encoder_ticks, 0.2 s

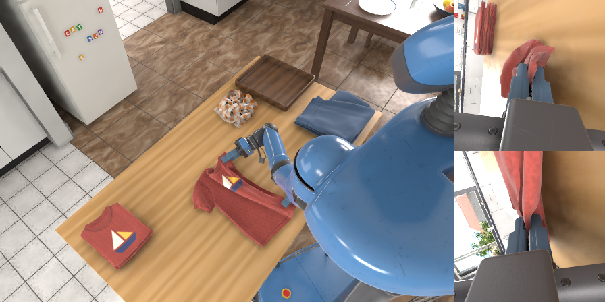R joints -25 -10 97 67 -81 0, 283 101 38, -27 88 -40, 11 -39 -92, 7. L joints -23 33 40 -63 -100 31, 576 220 51, 6 92 -38, 12 -39 -91, 7. Torso joints 703. Base. Camera -169 560 1213, 54 -25 -80, -45 -89 -2
1766,1934,3147,2805,1122,2051,7,1790,2426,2502,1336,907,2406,7,703,0,0,2048

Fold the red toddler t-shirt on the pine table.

1776,1936,3152,2783,1105,2054,8,1782,2448,2473,1375,925,2433,8,703,0,0,2048
